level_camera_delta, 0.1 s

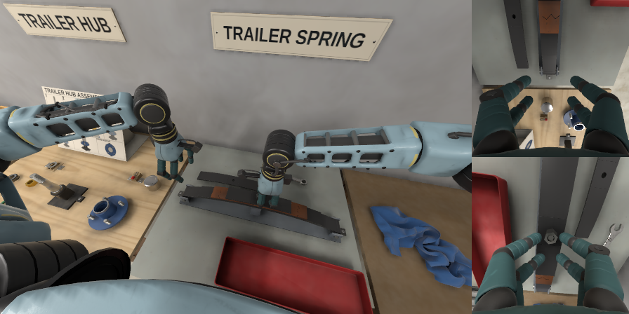R 96 471 235, 0 100 0, 11 0 99, 25, tips 19 -20 131, 19 21 131, -19 17 130, -19 -17 130. L -175 400 296, 0 100 0, -23 0 -97, 57, tips 19 37 131, 19 -36 131, -19 -36 131, -19 37 131. Base. Camera 611, 0 76 65, 100 0 0

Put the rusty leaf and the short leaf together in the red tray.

R496499490500561500499t500499500i500498500m500502501r500497501 L500500500500500500501t500500500i500500500m500500500r500500500
